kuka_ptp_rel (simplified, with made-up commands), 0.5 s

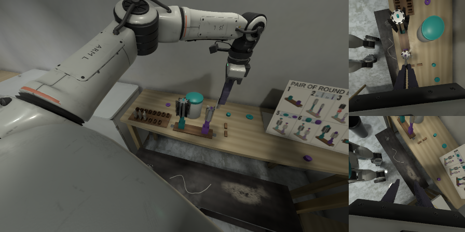R joints 118 64 -98 104 -65 89 -29, 443 -263 328, 9 28 -96, 95 -32 0, 51. L joints 109 16 -111 59 -66 86 149, 585 136 251, 0 0 -100, 93 36 0, 6. Torso joints 325. Base. Head 38 46. Camera 134 49 576, 55 43 -72, 61 -79 0

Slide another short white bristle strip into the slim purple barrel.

L: PTP_REL {A1 -0.78, A2 0.16, A3 -0.24, A4 0.51, A5 -0.43, A6 -0.97, A7 0.02}
L: GRIP(0.5)
